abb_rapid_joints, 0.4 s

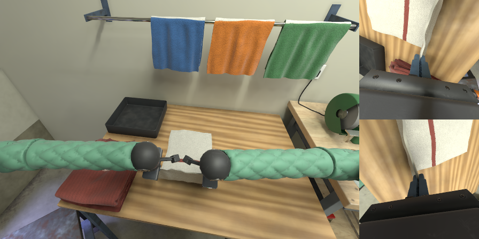R joints 58 45 -87 142 37 -100 11, 493 -111 909, 39 -6 -92, 91 -14 40, 3. L joints 62 46 -89 140 39 -90 -6, 523 91 910, 40 -6 -92, -91 13 -40, 3. Torso joints 741. Base. Head 0 41. Camera 146 0 1508, 75 0 -66, 0 -100 0
T_ROB_R: MoveAbsJ [57.7,45.1,-86.9,142.4,36.8,-100.4,10.6], vmax, fine, tool0;
T_ROB_R: g_MoveTo 2.7;
T_ROB_L: MoveAbsJ [61.7,45.7,-88.9,139.6,38.6,-90.4,-5.7], vmax, fine, tool0;
T_ROB_L: g_MoveTo 2.7;
Set_torso [741.1];
Set_base [0.0,0.0,0.0];
Set_head [0.1,41.0];

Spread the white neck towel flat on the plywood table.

T_ROB_R: MoveAbsJ [52.1,43.2,-95.0,143.9,20.2,-102.8,14.5], vmax, fine, tool0;
T_ROB_R: g_MoveTo 0.0;
T_ROB_L: MoveAbsJ [55.0,47.0,-95.0,142.5,21.9,-89.6,-2.0], vmax, fine, tool0;
T_ROB_L: g_MoveTo 0.3;
Set_head [0.3,41.1];
